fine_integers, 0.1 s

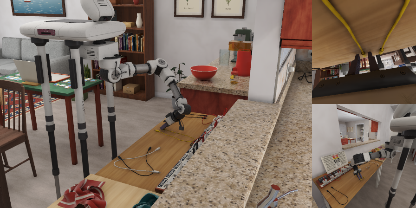R 503 187 739, -70 12 -71, -17 -99 0, 24. Base. Camera 1321 -1523 1564, -43 84 -33, 89 45 -1
50314,18672,73908,-28295,2416,11731,2368,0,0,0

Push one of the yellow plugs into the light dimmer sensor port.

50203,18709,73503,-28299,2419,11720,2368,-5,-3,1
